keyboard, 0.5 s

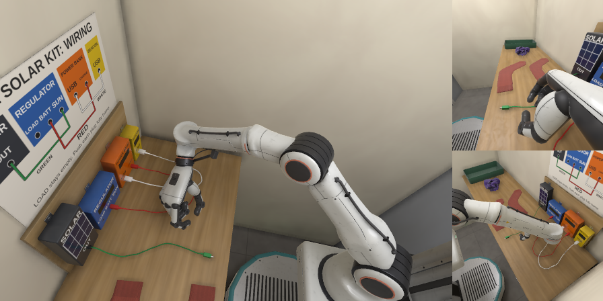R 13 790 345, 43 83 -36, -58 -5 -81, 12, tips 24 43 155, 25 91 157, 9 62 105, -14 57 94, -30 56 85. Camera 892, 12 75 65, 99 -16 0

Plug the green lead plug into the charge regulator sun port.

> d47 f33 s38 i2 q16 x1
